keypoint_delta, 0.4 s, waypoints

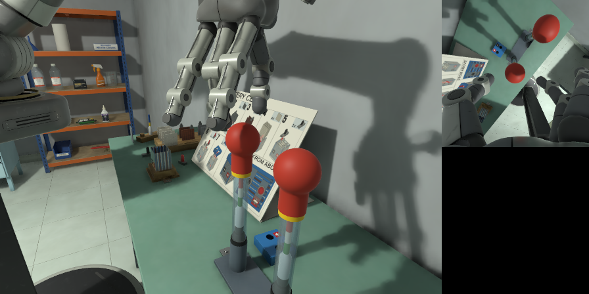R 34 81 368, 6 100 -7, -54 -2 -84, 88, tips 0 -56 176, 30 117 163, 0 55 178, -30 119 162. Base. Camera 400, 0 37 93, 100 -1 0

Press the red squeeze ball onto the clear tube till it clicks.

R457458520501500504496500496t500498500i500507494m500501500r500506496 B500500500
